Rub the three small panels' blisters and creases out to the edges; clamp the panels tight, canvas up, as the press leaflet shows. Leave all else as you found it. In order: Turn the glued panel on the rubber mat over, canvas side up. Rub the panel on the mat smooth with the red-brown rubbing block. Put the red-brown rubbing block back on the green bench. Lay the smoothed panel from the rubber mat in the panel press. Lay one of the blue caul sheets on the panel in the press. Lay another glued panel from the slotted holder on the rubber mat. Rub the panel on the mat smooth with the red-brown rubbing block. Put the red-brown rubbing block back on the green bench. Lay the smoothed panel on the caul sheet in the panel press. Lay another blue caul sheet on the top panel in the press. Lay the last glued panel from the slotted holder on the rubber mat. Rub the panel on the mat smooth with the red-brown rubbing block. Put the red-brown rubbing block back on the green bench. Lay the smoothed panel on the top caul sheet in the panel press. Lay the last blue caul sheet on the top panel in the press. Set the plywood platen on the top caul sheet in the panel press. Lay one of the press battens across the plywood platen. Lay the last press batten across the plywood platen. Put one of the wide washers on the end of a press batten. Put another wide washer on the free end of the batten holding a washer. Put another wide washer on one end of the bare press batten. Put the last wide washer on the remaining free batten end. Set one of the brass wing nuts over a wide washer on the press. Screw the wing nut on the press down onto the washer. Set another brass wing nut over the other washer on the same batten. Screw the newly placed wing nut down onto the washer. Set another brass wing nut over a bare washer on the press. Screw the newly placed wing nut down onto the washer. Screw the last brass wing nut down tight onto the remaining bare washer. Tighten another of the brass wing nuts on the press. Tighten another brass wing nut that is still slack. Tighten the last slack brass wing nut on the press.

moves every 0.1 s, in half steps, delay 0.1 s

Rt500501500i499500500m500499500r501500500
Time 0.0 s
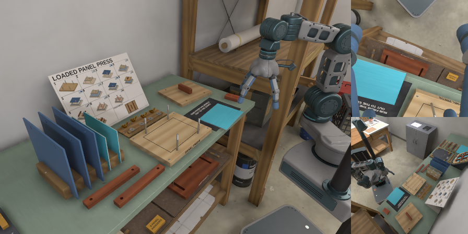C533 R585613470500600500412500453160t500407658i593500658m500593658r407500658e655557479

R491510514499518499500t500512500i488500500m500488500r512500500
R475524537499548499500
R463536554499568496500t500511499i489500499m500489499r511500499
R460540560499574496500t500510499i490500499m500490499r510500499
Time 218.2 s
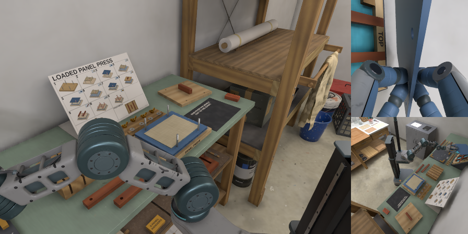C533 R342595364408485536535429561006t500487655i512500657m500512657r488500656e466580345

Ri466502474r533502476 B446503447
Ri466502474r533502476 B441503442
Ri466502474r533502476 B437504438
R501498499i466502474r533502476 B434504436
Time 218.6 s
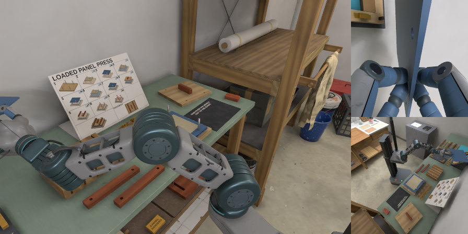C533 R379595399416485552546429553006t500487655i512500657m500512657r488500656e502580358

Ri466502474r533502476 B432504434
R501498499i466502474r533502476 B431504434
Ri466502474r533502476 B432504433
Ri466502474r533502476 B434504435
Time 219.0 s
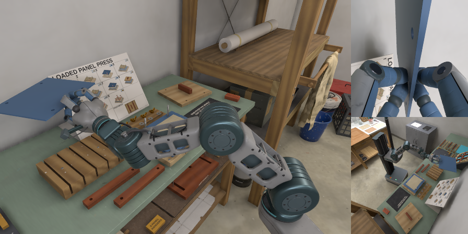C533 R428595428429485568556429543006t500487655i512500657m500512657r488500656e540580363

Ri466502474r533502477 B437504438
R499498499i466502474r533503477 B441504443
Ri466502474r533503477 B446503448
Ri466503474r533503477 B452503454
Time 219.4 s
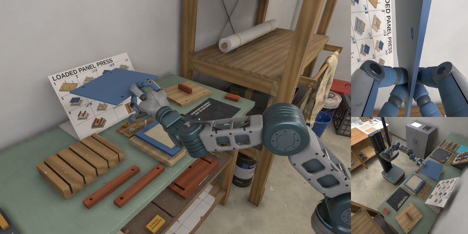C533 R477594446443485581563429531006t500487655i512500657m500512657r488500657e573580362

Ri466503474r533503477 B458502460
R497500500i466503474r533503477 B466502468
Rt500517490i466503474r533503477 B474501476
Ri466503474r533503477 B482501484
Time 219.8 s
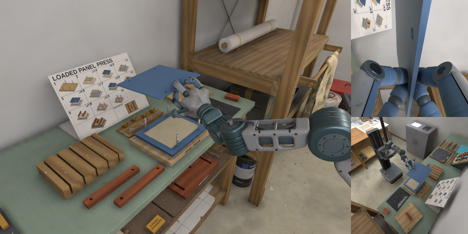C533 R509594452453485587566429523006t500487655i512500657m500512657r488500657e592580357

R496500498i466503473m500465472r533503476 B491501492
Ri466503473r533503476
Ri466503473r533503476
Ri466503474r533503477
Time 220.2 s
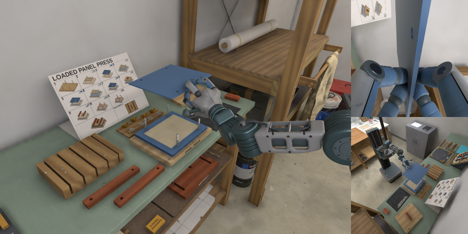C533 R513595451454485588566429523006t500487655i512500657m500512657r488500657e594580356

Ri466503474r532503477
Ri466503473r532503476
Ri466503473r533503476
Ri466503474r532503477
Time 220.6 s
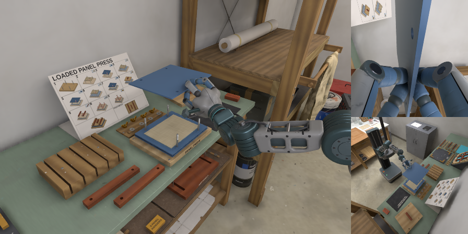C533 R514595452455485588567429522006t500487655i512500657m500512657r488500656e594580356

Ri466503474r532503477
Ri466503474r532503477
Ri466503473m500464472r532503477
R500506500i466503473r532503477 B500500500
R501532499i466503473r532503477
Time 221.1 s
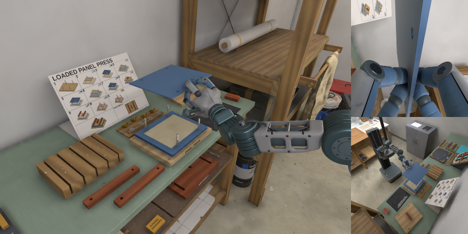C533 R514595452455485588567429522006t500487655i512500657m500512657r488500656e594580356

R503558497i466503473r532503477
R503570497i466503473r532503477
R501572499i465503473r532503477
R501572499i465503473r532503477
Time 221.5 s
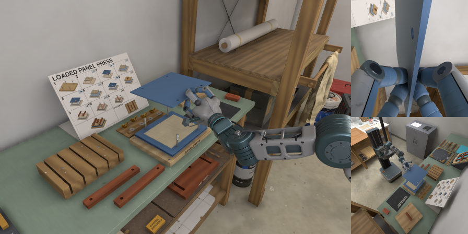C533 R515607452455485588567429522006t500487655i512500657m500512657r488500656e590586358

R501572499i465503473r532503477
R503572497i465503473r532503477
R503572497i465503473r532503477
R501572499i465503473r532503477
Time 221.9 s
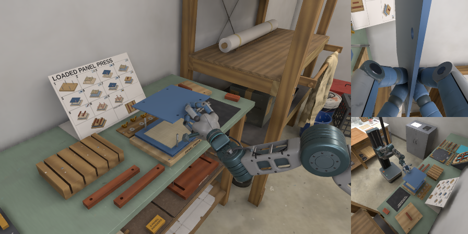C533 R515623451455485588567429522006t500487655i512500657m500512657r488500656e585595359

R501566499i465503473r532503477
R501542499i465503473r532503477
Rt500516490i465503473r532503477
R500498500i465503473m500464471r532503477
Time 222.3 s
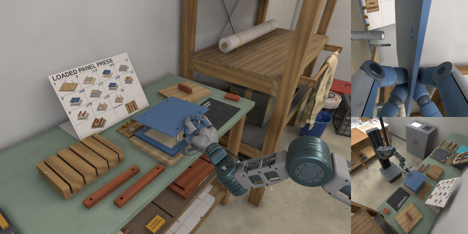C533 R515634451455485588567429522006t500487655i512500657m500512657r488500656e582602360

Ri465503473r532503477
Ri465503473r532503477
Rt500516491i465503473r532503477
R500500500i465503473r532503477
R503514503498502504500i465503473r532503477
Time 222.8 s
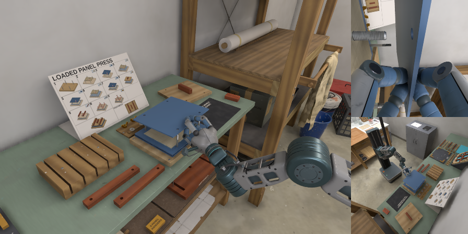C533 R515634451455485588567429522006t500487655i512500657m500512657r488500656e582602360

R504522504i465503473r532503477
R503516503498502504500i465503473r532503477
R500504500i465503473r532503477
Ri465503473r532503477
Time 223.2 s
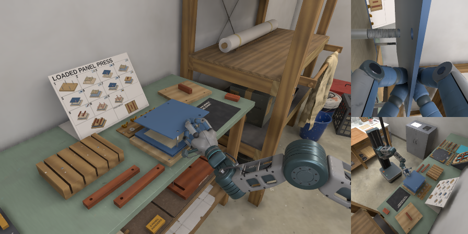C533 R516637452456486589568431522006t500487655i512500657m500512657r488500656e581605360

Ri465503473r532503477
Ri465503473r532503477
R500500500i465503473r532503477
R500502500i465503472r532504477
R499504499i465503472r532504477
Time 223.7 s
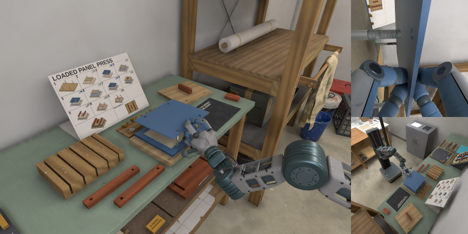C533 R516638452456486589568431522006t500487655i512500657m500512657r488500656e581605360

Ri465503472r532504477
R500498500501498501500i465503472r532504477
Ri465503472r532504477
R503498500501500501500i465503472r532504477
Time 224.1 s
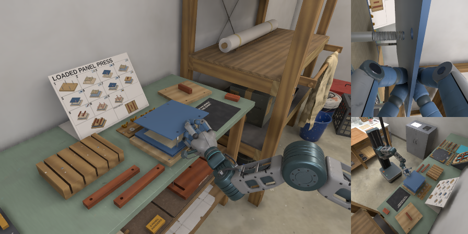C533 R515638452456485588568431523006t500487655i512500657m500512657r488500656e581605361

Ri465503472r532504477
Ri465503472r532504477
Ri465503472m501463470r532504477
Ri465503472r532504477
R500502500i465503472r532504477
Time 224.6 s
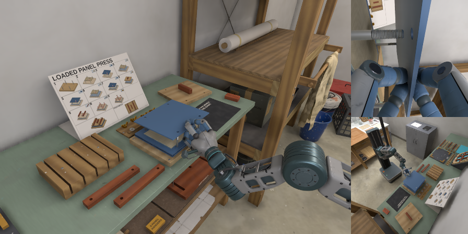C533 R516638452456485589568431523006t500487655i512500657m500512657r488500656e581605360

R500506500i465503472r532504477
R500510500i465503472r532504477
R500510500i465503472r532504477
R500510500t500515492i465503472r532504478
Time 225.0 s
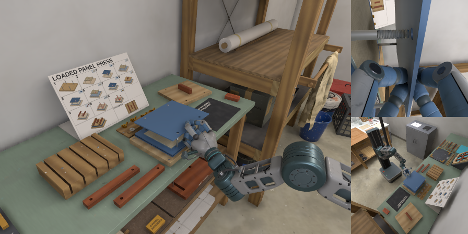C533 R516640452456485589568431523006t500487655i512500657m500512657r488500656e580607361

R500510500i465503472r532504478
R500512500i465504472r532504478
R500510500i465504472r532504478
R500510500i465504472r532504478
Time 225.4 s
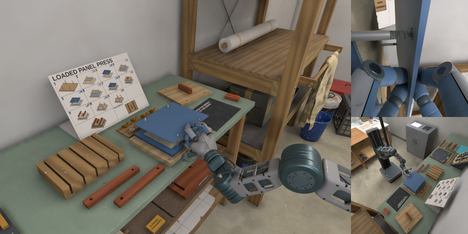C533 R515642452456485589568431523006t500487655i512500657m500512657r488500657e579608361

Ri465504472r532504478
Ri465504472r532504478
Ri465504472r532504478
Ri465504472m501463470r532504478
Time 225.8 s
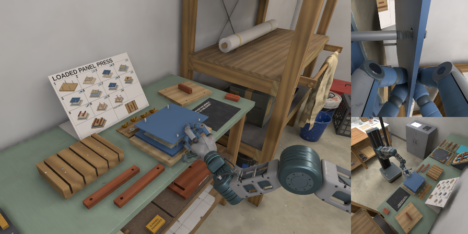C533 R516643452456486589569431523006t500487655i512500657m500512657r488500657e579609361

Ri465504472m501463470r532504478
R500502500t500509496i479502487m500477486r519502489
Rt500501500i498500499m500498499r502500499
R500500500t500498500i502500500m500502500r498500500
Rt500496500i504500500m500503500r496500500
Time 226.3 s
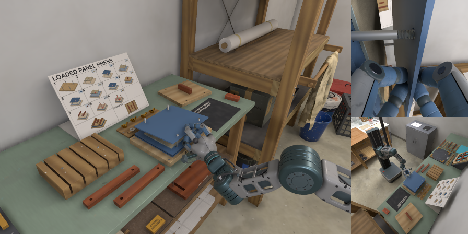C533 R516643452456486589569431523009t500486656i514500658m500514658r486500657e579609361

R500500503497500494500t500490500i510500499m500510499r490500500
R500502503485502484500t500486501i512500499m500512499r488500500
R501506504477502475500t500485501m500511499r489500500
R501508504473502471500t500487502i504500501m500505500r495500501
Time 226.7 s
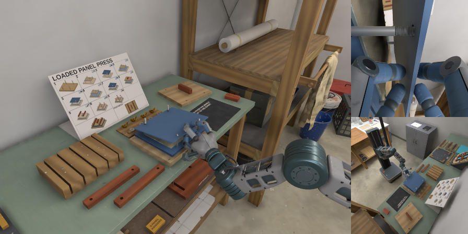C533 R516643452455498590562427529032t500475656i525500657m500525657r475500657e582600361

R501506504471502469500t500491501m500501500r499500500
R500506503471502469500t500494501i499500500m500499500
R500506506471502469500t500496501r501500500
R501506507473500471500t500497502
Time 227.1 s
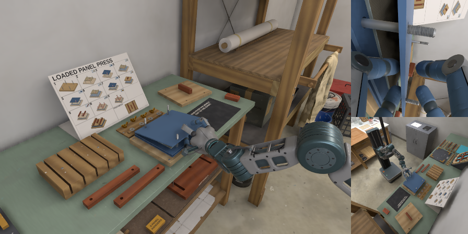C533 R516645453459523588548423542038t500469657i526500658m500526657r473500658e586590360

R503506506473500471500t500499502r502500500
R503506506471502469500t500500501r501500500
R504504502473502474500t500501501
R510504496477500478500
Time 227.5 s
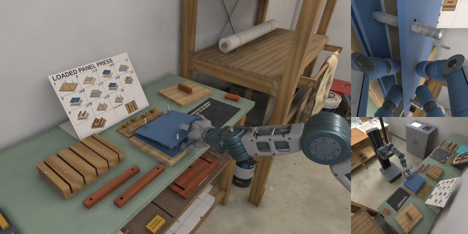C533 R517647454468550580530425559036t500471658i525500657m500526657r475500657e587584361

R519502488485500484500t500500501
R528502480492502491500
R526502478e523490489
R516500488500500500500e517496495
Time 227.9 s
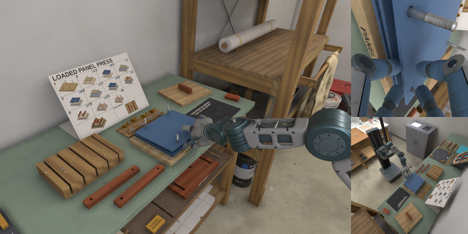C533 R521648450472559576525428565036t500471659i525500657m500526657r474500658e588581361

Rt500503499
Rt500504499
R499498501
R503496500
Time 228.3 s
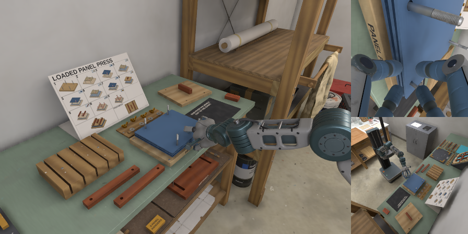C533 R522647450472558576524428564033t500474658i525500657m500526657r475500658e590581360

R512478492
R525460482500498497500t500495500i505500501m500504501r495500500
R539462483499486484500t500488500i513500501m500512501r488500500
R548480493495474469500i512500500m500511500
